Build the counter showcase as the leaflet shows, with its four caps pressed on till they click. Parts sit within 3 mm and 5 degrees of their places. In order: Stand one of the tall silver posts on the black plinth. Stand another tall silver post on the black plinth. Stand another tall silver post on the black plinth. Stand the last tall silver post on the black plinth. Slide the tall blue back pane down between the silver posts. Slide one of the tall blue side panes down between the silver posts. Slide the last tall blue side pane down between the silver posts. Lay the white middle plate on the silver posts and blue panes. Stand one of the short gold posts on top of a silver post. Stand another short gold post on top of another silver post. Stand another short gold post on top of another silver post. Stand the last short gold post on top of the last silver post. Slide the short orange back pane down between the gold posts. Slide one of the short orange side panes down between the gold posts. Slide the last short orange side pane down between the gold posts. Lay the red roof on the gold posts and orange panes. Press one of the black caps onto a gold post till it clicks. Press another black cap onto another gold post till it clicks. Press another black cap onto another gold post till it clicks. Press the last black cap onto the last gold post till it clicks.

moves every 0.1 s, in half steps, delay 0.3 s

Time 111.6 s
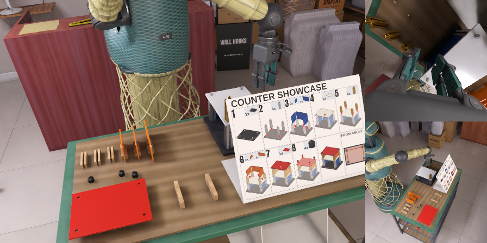C534 R563632500500600499420500440039e459518491

R536540537500532500500e554512528
R526538527500522500500e541516518
R515534517500514500500e526514511
R505518507
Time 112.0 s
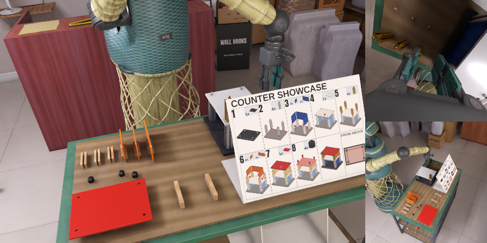C534 R572640509501600499407500464039e472519498

R502504502
hold
hold
R500518500
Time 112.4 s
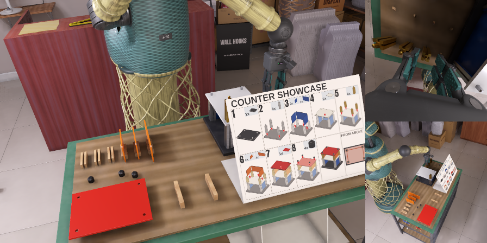C534 R575647513500600499403500476039e478522501

R500538500
R500554500e517528495
R500560500e518534493
R500554500e517530495
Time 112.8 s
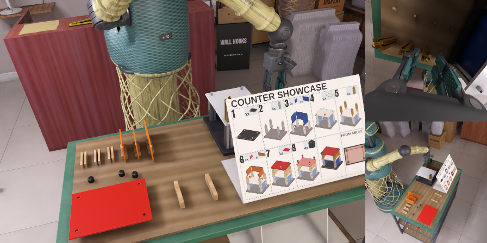C534 R576648513500600499403500476039e479523501

R500540500e513520498
R498522502e506510499
R500506502
hold
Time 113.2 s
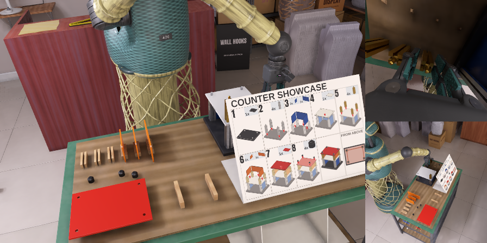C534 R576660513500600499403500476039e483529500

R500498500500500498473
R500500500
hold
hold
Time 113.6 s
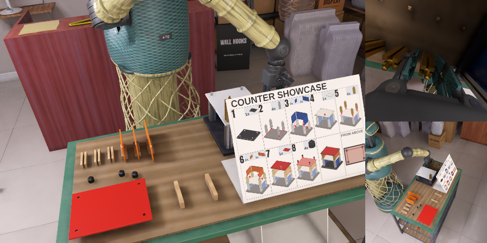C534 R576663513500600499403500476039e484531500

R500496500
R500478500
R498454500
R496436501e477464504
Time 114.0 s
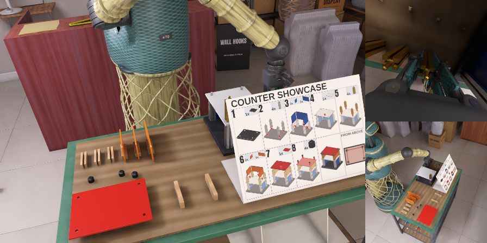C534 R576663513501600499403501476022e484531500

R494428499e471462501
R489426496e467460500
R482426497e461458501
R472426497500500502500e455456500
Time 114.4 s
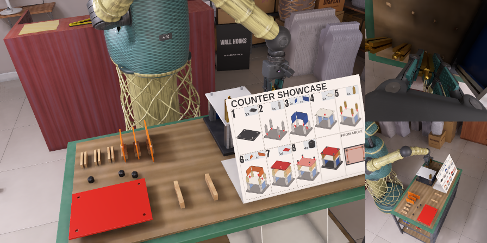C534 R575653513501600499403501476022e481525501

R462426495e447454498
R449432491e438454495
R435440488e426454493
R419454487e421458489
